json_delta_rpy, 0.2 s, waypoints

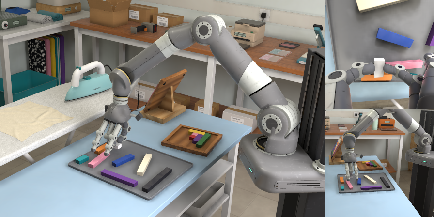R 599 -298 827, 9 11 -99, 57 81 14, 17, tips 0 -23 158, 30 111 168, 0 18 160, -30 111 167. Base. Camera 654 1381 1698, -13 -91 -39, -99 12 5

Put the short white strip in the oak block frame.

{"arm": {"position": {"x": -11.1, "y": -8.7, "z": 20.0}, "rotation": {"roll": 0.0, "pitch": 0.3, "yaw": -7.7}, "grip": 0.01, "thumb": {"thumb_x": 0.0, "thumb_y": 1.5, "thumb_z": -0.8}, "index": {"index_x": 0.0, "index_y": 0.1, "index_z": -0.2}, "middle": {"middle_x": 0.0, "middle_y": -3.4, "middle_z": -1.4}, "ring": {"ring_x": 0.0, "ring_y": -0.4, "ring_z": 0.3}}, "base": {"forward": -0.3, "left": 0.0, "turn_left": 0.0}}
